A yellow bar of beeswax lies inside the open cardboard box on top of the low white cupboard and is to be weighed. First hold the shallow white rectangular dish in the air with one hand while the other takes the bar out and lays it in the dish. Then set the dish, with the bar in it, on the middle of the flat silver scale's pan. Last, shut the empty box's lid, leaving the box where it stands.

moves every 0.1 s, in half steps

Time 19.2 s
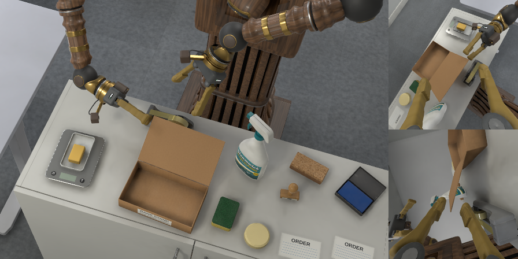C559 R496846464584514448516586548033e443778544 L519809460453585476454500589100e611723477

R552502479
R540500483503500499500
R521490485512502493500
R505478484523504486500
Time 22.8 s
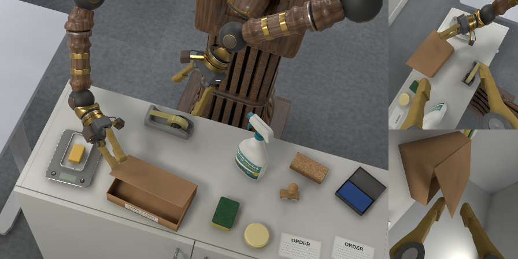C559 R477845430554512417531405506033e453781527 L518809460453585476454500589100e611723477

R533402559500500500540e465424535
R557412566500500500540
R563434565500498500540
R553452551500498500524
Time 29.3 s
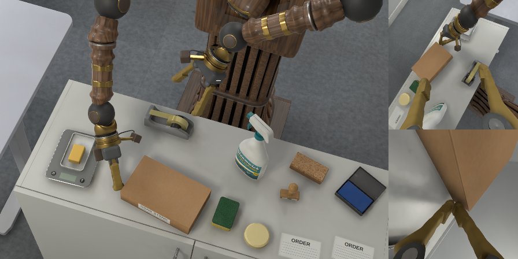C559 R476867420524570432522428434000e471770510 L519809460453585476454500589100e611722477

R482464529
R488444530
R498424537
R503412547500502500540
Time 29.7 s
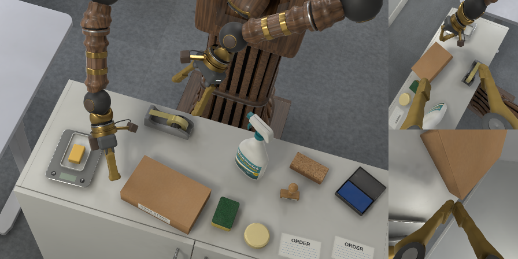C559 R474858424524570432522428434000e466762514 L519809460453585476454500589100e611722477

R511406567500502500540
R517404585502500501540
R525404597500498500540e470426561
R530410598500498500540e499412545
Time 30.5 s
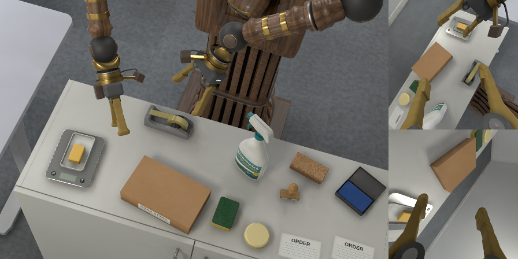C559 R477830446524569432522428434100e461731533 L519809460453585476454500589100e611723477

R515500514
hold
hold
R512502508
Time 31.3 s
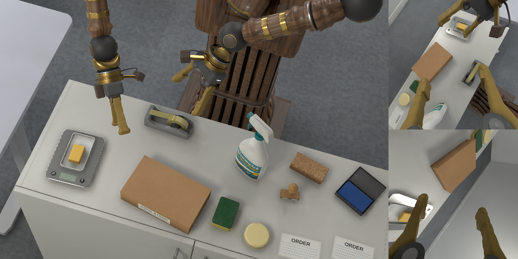C559 R478830446524570432522428434100e460731534 L519809460453585476454500589100e611723477

hold
hold
hold
hold
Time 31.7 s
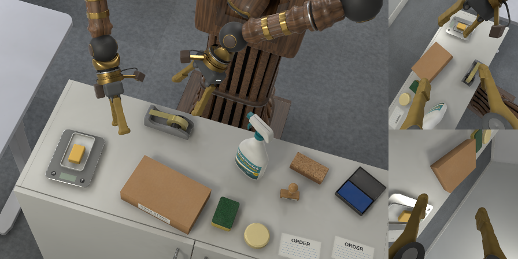C559 R478830446524570432522428434100e460731534 L519809460453585476454500589100e611723477

done
